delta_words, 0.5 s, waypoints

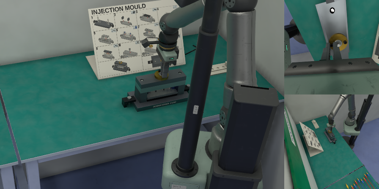R 155 1034 1492, 0 100 0, -27 0 96, 8. Base. Camera 1173, 4 61 79, 100 -7 0

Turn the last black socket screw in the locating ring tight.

R right 0 cw 67 close 8
